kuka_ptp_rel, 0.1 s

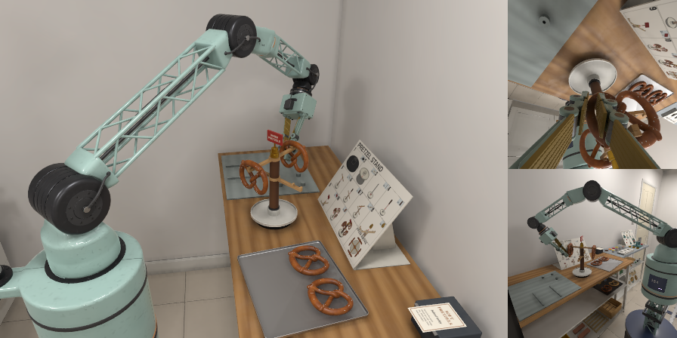R joints 48 59 62 -10 97 -168, 526 -631 212, -53 34 -78, -76 -58 27, 16. Torso joints 155. Base. Camera -793 -341 862, 88 -11 -47, -13 -99 -2

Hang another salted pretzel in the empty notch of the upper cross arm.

PTP_REL {A1 -0.01, A2 0.10, A3 -0.02, A4 0.01, A5 -0.07, A6 0.03}
GRIP(0.1)
